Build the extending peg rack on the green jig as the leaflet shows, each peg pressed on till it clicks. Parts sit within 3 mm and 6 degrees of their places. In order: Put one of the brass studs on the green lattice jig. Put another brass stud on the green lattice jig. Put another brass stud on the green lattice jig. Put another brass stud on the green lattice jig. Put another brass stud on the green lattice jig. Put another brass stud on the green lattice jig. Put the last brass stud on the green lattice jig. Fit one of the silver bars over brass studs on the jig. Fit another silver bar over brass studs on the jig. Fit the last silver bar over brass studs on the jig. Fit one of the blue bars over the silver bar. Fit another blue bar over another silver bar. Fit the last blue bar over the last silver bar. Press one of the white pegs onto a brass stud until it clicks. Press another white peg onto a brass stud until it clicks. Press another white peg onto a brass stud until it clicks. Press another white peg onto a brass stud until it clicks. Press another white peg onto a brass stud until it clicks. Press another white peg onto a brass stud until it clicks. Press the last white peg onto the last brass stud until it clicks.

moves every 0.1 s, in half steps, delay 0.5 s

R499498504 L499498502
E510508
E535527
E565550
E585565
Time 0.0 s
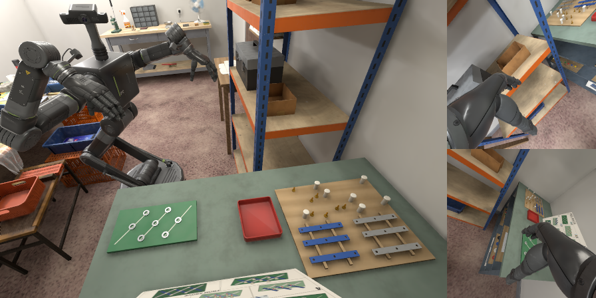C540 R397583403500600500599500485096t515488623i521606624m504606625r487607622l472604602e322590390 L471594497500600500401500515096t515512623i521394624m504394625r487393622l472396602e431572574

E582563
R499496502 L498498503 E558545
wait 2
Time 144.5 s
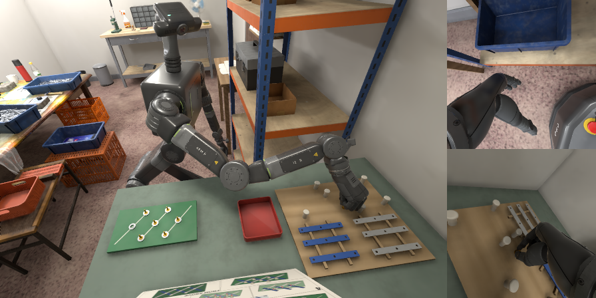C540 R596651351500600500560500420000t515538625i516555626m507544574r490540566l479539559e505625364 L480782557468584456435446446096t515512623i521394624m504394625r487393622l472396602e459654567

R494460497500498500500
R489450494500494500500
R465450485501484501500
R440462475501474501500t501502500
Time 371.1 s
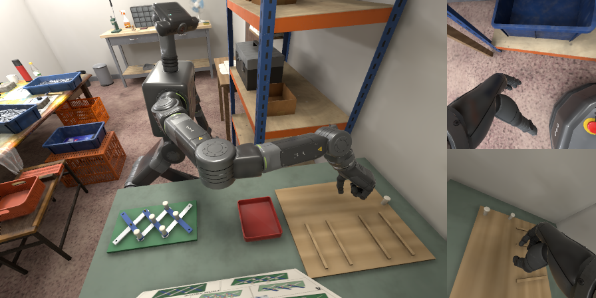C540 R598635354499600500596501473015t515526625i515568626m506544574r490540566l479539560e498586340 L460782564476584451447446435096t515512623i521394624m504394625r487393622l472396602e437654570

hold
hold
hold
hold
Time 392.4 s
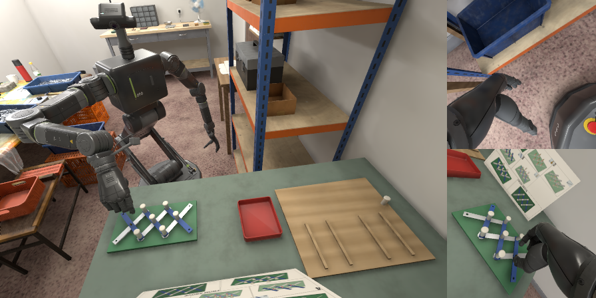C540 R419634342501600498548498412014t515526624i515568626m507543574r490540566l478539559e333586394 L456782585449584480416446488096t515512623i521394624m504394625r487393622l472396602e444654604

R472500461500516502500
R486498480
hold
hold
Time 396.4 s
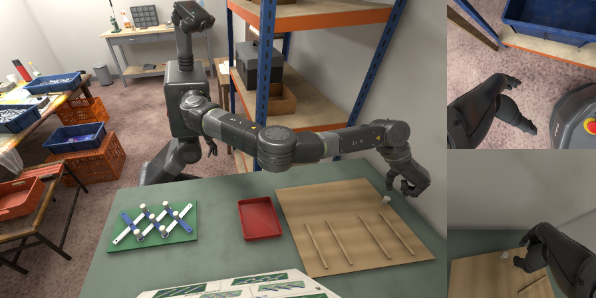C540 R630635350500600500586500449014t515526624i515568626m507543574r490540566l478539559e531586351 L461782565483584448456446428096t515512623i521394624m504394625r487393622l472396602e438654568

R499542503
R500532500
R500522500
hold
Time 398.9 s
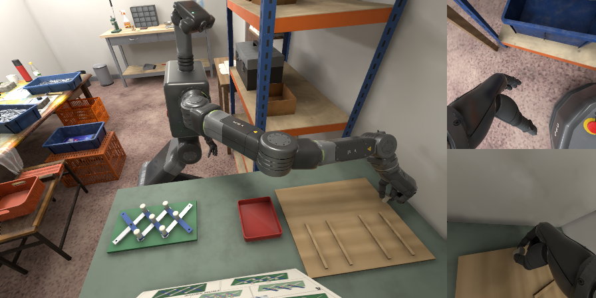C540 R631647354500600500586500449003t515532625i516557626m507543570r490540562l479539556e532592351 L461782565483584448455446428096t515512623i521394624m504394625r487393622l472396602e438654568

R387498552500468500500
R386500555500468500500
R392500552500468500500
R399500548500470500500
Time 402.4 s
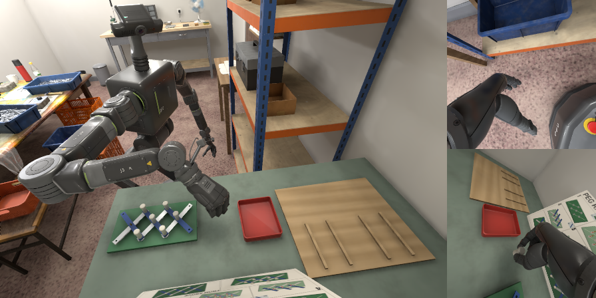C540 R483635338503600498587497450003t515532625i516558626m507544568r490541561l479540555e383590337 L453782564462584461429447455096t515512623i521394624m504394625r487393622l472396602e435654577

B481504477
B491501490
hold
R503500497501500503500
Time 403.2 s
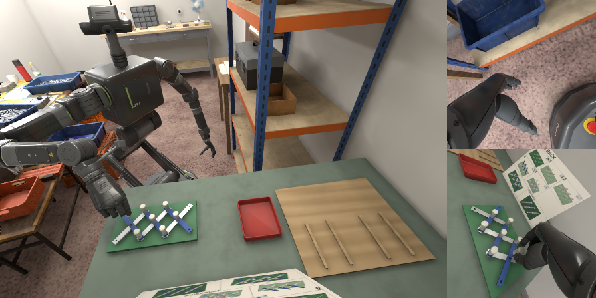C540 R419634340503600497571496429003t515532625i516558626m507544568r490541561l479540555e322590365 L449782566453584472419447475096t515512623i521394624m504394625r487393622l472396602e434654582

hold
hold
R496514494t501506498i500495498
R490528487t502511497i501491497m500500498r500501498l500500499
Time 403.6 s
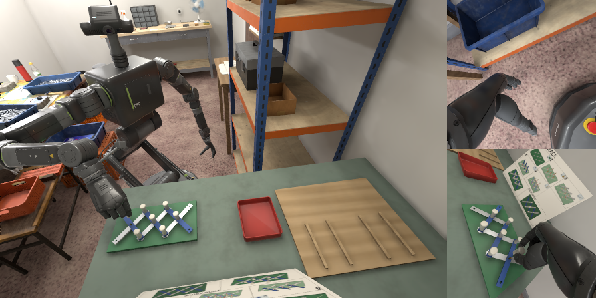C540 R419635339501600498571498429003t515532625i516558626m507544568r490541561l479540555e322590365 L449782565453584472419446475096t515512623i521394624m504394625r487393622l472396602e434654582

R489538489t502512496i501489496m500500497r500501497l500501498
R496536494i502488496
R501530498m500500497r500501497l500501498
R503522499t501511497l500501498
R504512501m500501498r500501498
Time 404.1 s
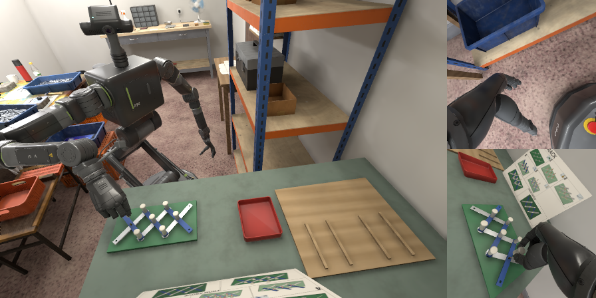C540 R418635339502600498571497429003t516532625i516558626m507544568r490541561l479540555e322590365 L449782566453584472419447475096t515512623i521394624m504394625r487393622l472396602e434654582

hold
hold
hold
R500500500
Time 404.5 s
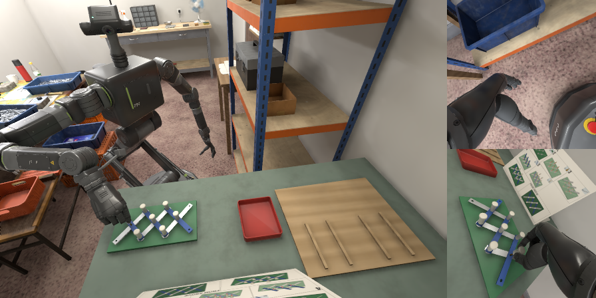C540 R417642337501600498571498429002t516534624i516557626m507544565r490542558l478541553e320590366 L449782566453584472419447475096t515512623i521394624m504394625r487393622l472396602e434654583

R499502502
hold
hold
hold
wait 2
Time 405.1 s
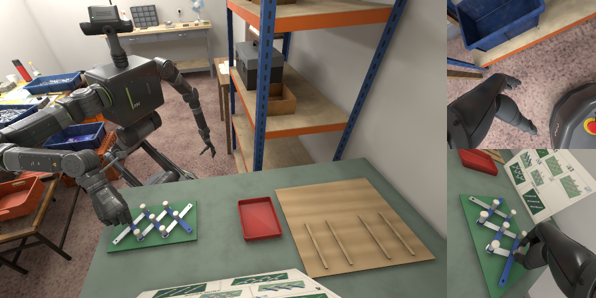C540 R417644338502600498571497429003t516533624i516557626m507545564r490543556l478542551e321590366 L449782566453584472419447475096t515512623i521394624m504394625r487393622l472396602e434654583

Rt500511496m500500499
hold
hold
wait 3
R502502501
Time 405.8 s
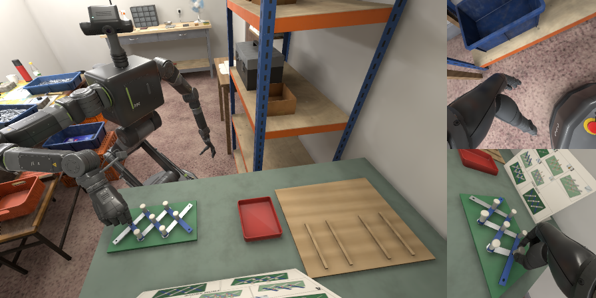C540 R417644338502600498571497429003t516534624i516557626m507545563r490543556l478542551e320591366 L449782566453584472419447475096t515512623i521394624m504394625r487393622l472396602e434654583

R502504501
hold
R502504501
R503504499
R503504499
hold
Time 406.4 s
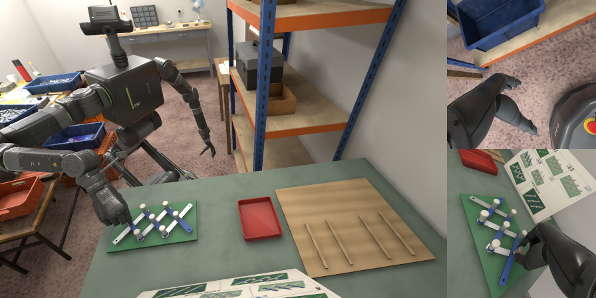C540 R417644338502600498571497429003t516534624i516557626m507545563r490543556l478542551e320591366 L449782565453584472419447475096t515512623i521394624m504394625r487393622l472396602e434654583

R502502501
hold
hold
hold
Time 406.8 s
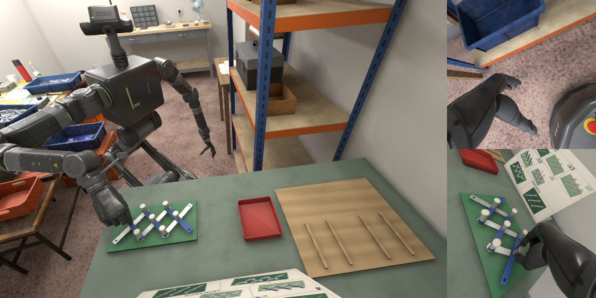C540 R417645338502600498571497429003t516534624i516557626m507545563r490543556l478542551e320591366 L449782566453584472419447475096t515512623i521394624m504394625r487393622l472396602e434654583

hold
hold
hold
hold
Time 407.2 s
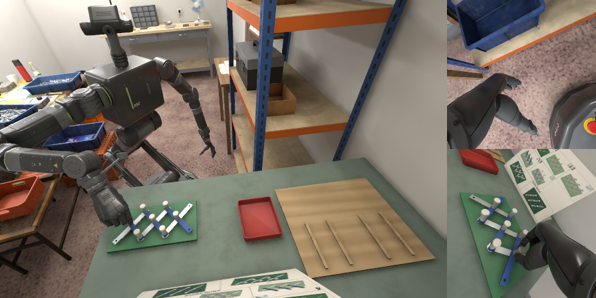C540 R417645338502600498571497429002t516534624i516557626m507545563r490543556l478542551e320591366 L449782566453584472419447475096t515512623i521394624m504394625r487393622l472396602e434654583

hold
hold
hold
Rt500511497i502488496
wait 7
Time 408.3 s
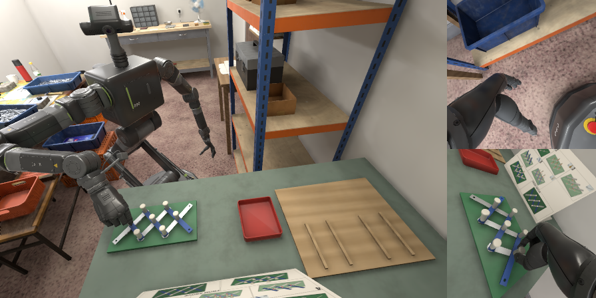C540 R417645338502600498571497429003t515534624i516557626m507545563r490543556l478542551e320591366 L449782566453584472419447475096t515512623i521394624m504394625r487393622l472396602e434654583

hold
hold
hold
hold
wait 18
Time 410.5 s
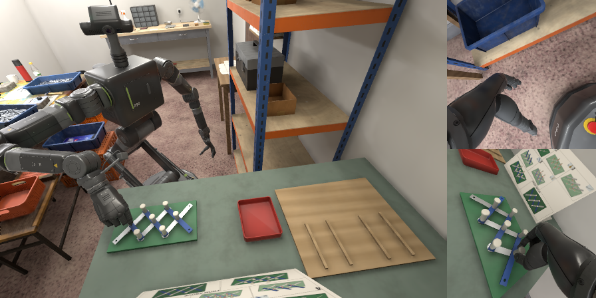C540 R417645338502600498571497429002t515534624i516557626m507545563r490543556l478542551e320591366 L449782566453584472419447475096t515512623i521394624m504394625r487393622l472396602e434654583

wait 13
Rt501513496i503485494
R501502498t502521493i504477490m500500501
Rt503524491i505475488
R501504498i504475488
R501506498m500500499
R501508498
R501510498
R501512498
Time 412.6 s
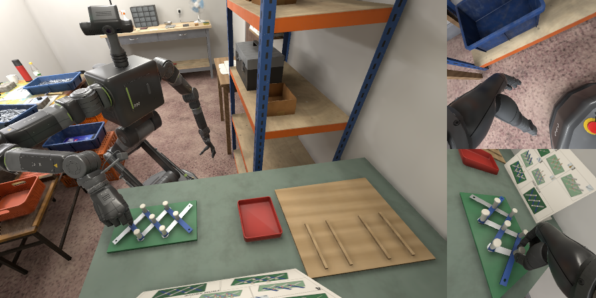C540 R417645338502600498571497429002t515534624i517557625m507545563r490543556l478542551e320591366 L449782566453584472419447475096t515512623i521394624m504394625r487393622l472396602e434654583

R501514498
R499516497
R499516497
R499518497
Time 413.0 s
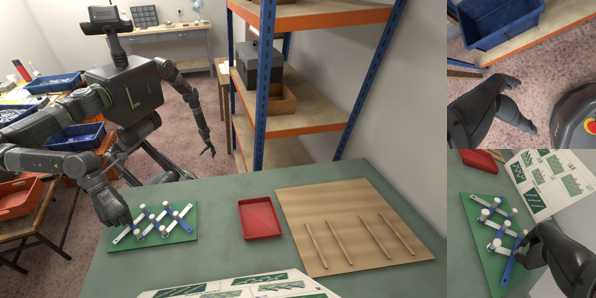C540 R417645338502600498571497429002t515534624i516556625m507545563r490543556l478542551e320591366 L449782566453584472419447475096t515512623i521394624m504394625r487393622l472396602e434654583

R499520497
R499522497
R499524497
hold
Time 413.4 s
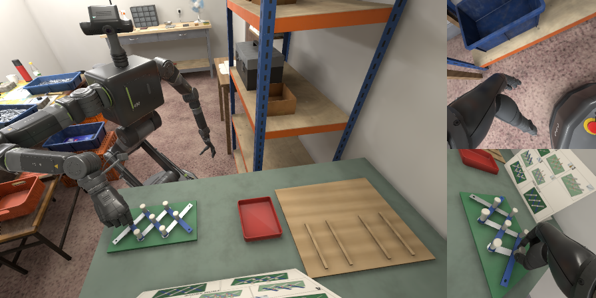C540 R417646338502600498571497429002t515534624i516556625m507545563r490543556l478542551e321591366 L449782566453584472419447475096t515512623i521394624m504394625r487393622l472396602e434654582

R498518499
hold
R499510497
R499502497
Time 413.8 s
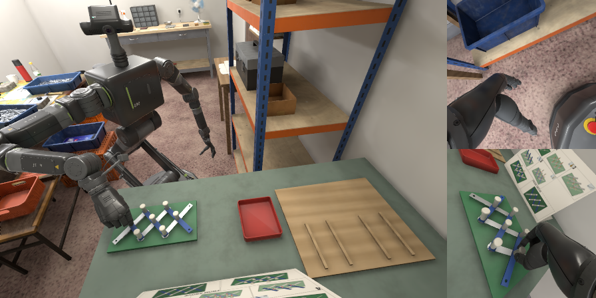C540 R417647338502600498571497429002t515534624i516556625m507545563r490543556l478542551e321591366 L449782566453584472419446475096t515512623i521394624m504394625r487393622l472396602e434654582

R501502498
R500502500
hold
Rt504525490
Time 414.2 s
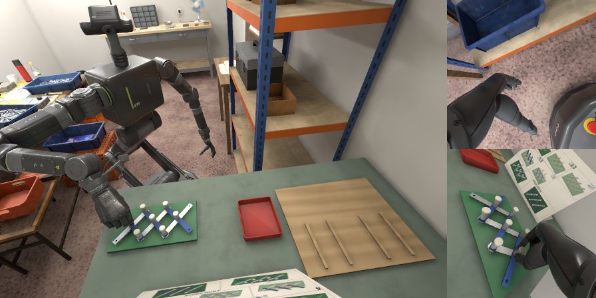C540 R417647338502600497571496429002t515534624i516556625m507545562r490543556l478542551e321591366 L449782566453584472419446475096t515512623i521394624m504394625r487393622l472396602e434654582

hold
hold
hold
Rt502517495i503484494
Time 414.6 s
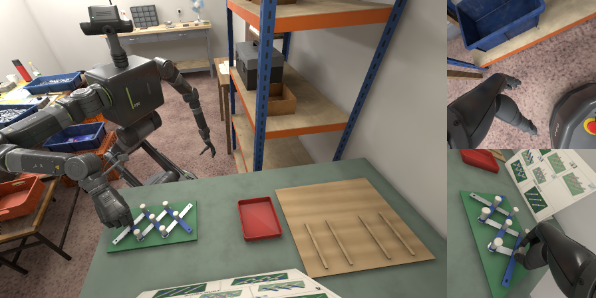C540 R417647338502600498571497429002t515534624i516556625m507545562r490543556l478542551e321591366 L449782566453584472419447475096t515512623i521394624m504394625r487393622l472396602e434654582

Rt501504499i501496499
Rt500499500i500501500
Rt500498500
Rt500498500i499501500
Rt500498500i499502500
Rt500494500i499508500m500500502r500499502l500499501
Ri499510499m500497504r500500504l501498505
Rt500497500i499507499m500499507r500499504l500499503
Ri500502500m500500504l501499505
Rm499500503r500497504l501499504
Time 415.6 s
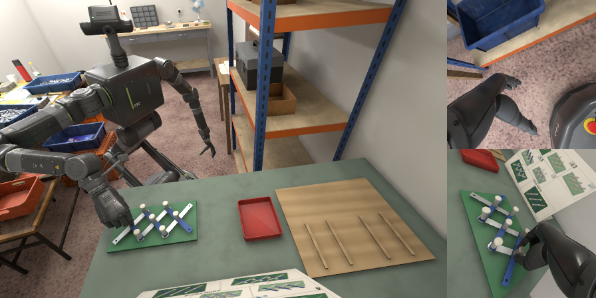C540 R417647338502600498571497429005t515531624i516558626m507545562r490543556l478542551e321591366 L449782566453584472419447475096t515512623i521394624m504394625r487393622l472396602e434654583

Rm499501504r500498504
Rr500499504l500499502
Rm500501503
Rm500500502r500500502l500500501
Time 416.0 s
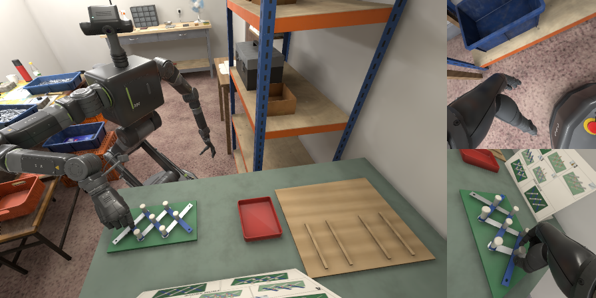C540 R416648338501600498571497429014t515526624i515567625m507543567r490542560l478540555e320591366 L449782565453584472419447475096t515512623i521394624m504394625r487393622l472396602e434654583

Rt500499500i500501500m500500502
R503486499t500493500i500507500
R503468499t500488500i500512500m500500501
R502442501
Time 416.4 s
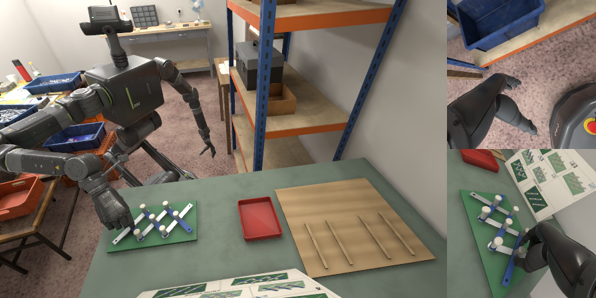C540 R417647338502600498571497429014t515526624i515568625m506544571r490540564l479539559e320591366 L449782566453584472419447475096t515512623i521394624m504394625r487393622l472396602e434654583

R501422503
R497406512
R494404528
R488418547
R486438559
